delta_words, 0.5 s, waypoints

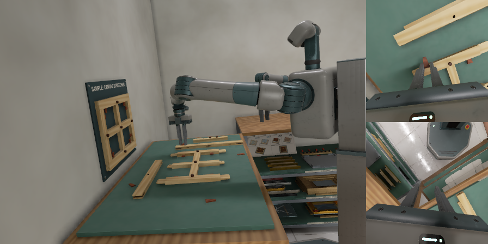R 484 340 1679, 0 100 0, -76 0 -65, 52. L -45 393 1520, 0 100 -1, 93 -1 -36, 19. Base. Camera 1314, -2 17 98, 99 12 0

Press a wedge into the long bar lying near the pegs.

R right 0 cw 1 L right 21 down 33 away 58 ccw 8 close 19 B500500500
